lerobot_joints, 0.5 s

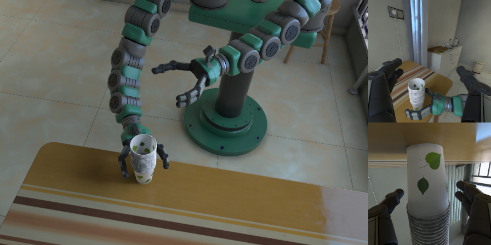R joints 14 26 0 15 -63 -20 -54, 964 -187 73, 80 59 -13, -59 81 0, 105, tips 0 -62 146, 12 61 147, -12 61 147. L joints -45 14 30 20 112 11 -77, 843 -164 317, 74 -68 -4, -68 -74 -1, 110, tips 0 64 146, 12 -62 147, -12 -62 147. Camera 1469 3 955, -62 -11 -77, -27 96 8
{"right_j1.pos": 14.2, "right_j2.pos": 26.3, "right_j3.pos": 0.0, "right_j4.pos": 15.1, "right_j5.pos": -62.9, "right_j6.pos": -19.7, "right_j7.pos": -54.1, "right_grip.pos": 84, "right_thumb_x.pos": 0.0, "right_thumb_y.pos": -61.7, "right_thumb_z.pos": 145.6, "right_index_x.pos": 11.5, "right_index_y.pos": 61.0, "right_index_z.pos": 146.8, "right_middle_x.pos": -11.5, "right_middle_y.pos": 60.6, "right_middle_z.pos": 146.6, "left_j1.pos": -45.4, "left_j2.pos": 13.6, "left_j3.pos": 29.8, "left_j4.pos": 19.8, "left_j5.pos": 111.6, "left_j6.pos": 11.2, "left_j7.pos": -77.4, "left_grip.pos": 87, "left_thumb_x.pos": 0.0, "left_thumb_y.pos": 64.5, "left_thumb_z.pos": 145.9, "left_index_x.pos": 11.5, "left_index_y.pos": -62.4, "left_index_z.pos": 147.0, "left_middle_x.pos": -11.5, "left_middle_y.pos": -62.3, "left_middle_z.pos": 146.9}

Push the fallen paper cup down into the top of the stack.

{"right_j1.pos": 18.5, "right_j2.pos": 23.2, "right_j3.pos": 1.4, "right_j4.pos": 19.6, "right_j5.pos": -66.1, "right_j6.pos": -22.0, "right_j7.pos": -61.3, "right_grip.pos": 84, "right_thumb_x.pos": 0.0, "right_thumb_y.pos": -61.8, "right_thumb_z.pos": 145.5, "right_index_x.pos": 11.5, "right_index_y.pos": 61.4, "right_index_z.pos": 146.7, "right_middle_x.pos": -11.5, "right_middle_y.pos": 60.2, "right_middle_z.pos": 146.6, "left_j1.pos": -45.4, "left_j2.pos": 13.6, "left_j3.pos": 29.8, "left_j4.pos": 19.8, "left_j5.pos": 111.6, "left_j6.pos": 11.2, "left_j7.pos": -77.5, "left_grip.pos": 87, "left_thumb_x.pos": 0.0, "left_thumb_y.pos": 64.0, "left_thumb_z.pos": 145.9, "left_index_x.pos": 11.5, "left_index_y.pos": -62.1, "left_index_z.pos": 146.8, "left_middle_x.pos": -11.5, "left_middle_y.pos": -62.0, "left_middle_z.pos": 146.8}
